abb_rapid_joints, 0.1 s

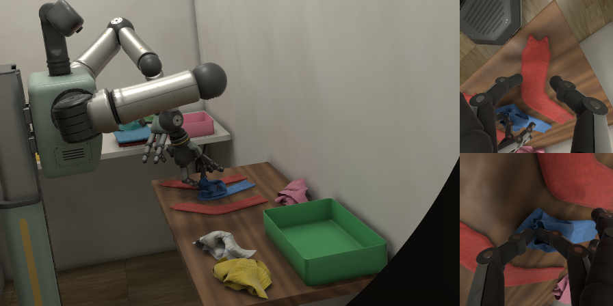R joints 100 9 -102 121 -79 -15 173, 427 16 48, 30 6 -95, 83 47 29, 0, tips 0 -11 143, 23 77 145, 0 5 144, -23 84 143. L joints 128 42 -122 140 -66 14 46, 367 190 108, 0 -1 -100, 72 69 0, 36, tips 0 28 145, 23 -102 129, 0 -26 147, -23 -103 129. Torso joints 648. Base. Camera -3 -1859 686, 27 92 -27, 95 -30 -9
T_ROB_R: MoveAbsJ [100.0,9.2,-102.5,121.2,-79.0,-14.9,172.9], vmax, fine, tool0;
T_ROB_R: g_MoveTo 0.0;
T_ROB_R: Set_thumb [0.0,-11.3,143.3];
T_ROB_R: Set_index [23.0,77.2,144.9];
T_ROB_R: Set_middle [0.0,5.5,144.1];
T_ROB_R: Set_ring [-23.0,83.8,143.2];
T_ROB_L: MoveAbsJ [128.3,42.5,-122.4,139.7,-65.8,13.8,46.3], vmax, fine, tool0;
T_ROB_L: g_MoveTo 35.9;
T_ROB_L: Set_thumb [0.0,27.7,145.1];
T_ROB_L: Set_index [23.0,-102.4,128.9];
T_ROB_L: Set_middle [0.0,-25.9,146.7];
T_ROB_L: Set_ring [-23.0,-102.8,129.0];
Set_torso [648.1];
Set_base [0.0,0.0,0.0];

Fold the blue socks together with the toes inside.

T_ROB_R: MoveAbsJ [101.1,8.5,-104.5,121.3,-76.7,-14.6,172.4], vmax, fine, tool0;
T_ROB_R: Set_thumb [0.0,-5.8,141.1];
T_ROB_R: Set_index [23.0,77.2,144.8];
T_ROB_R: Set_middle [0.0,-0.8,141.5];
T_ROB_R: Set_ring [-23.0,88.8,139.8];
T_ROB_L: MoveAbsJ [128.2,42.4,-122.4,139.7,-65.8,13.7,46.3], vmax, fine, tool0;
T_ROB_L: g_MoveTo 35.8;
T_ROB_L: Set_thumb [0.0,27.3,144.7];
T_ROB_L: Set_index [23.0,-102.5,128.8];
T_ROB_L: Set_middle [0.0,-26.3,146.8];
T_ROB_L: Set_ring [-23.0,-102.4,129.6];
Set_base [0.1,0.1,0.0];
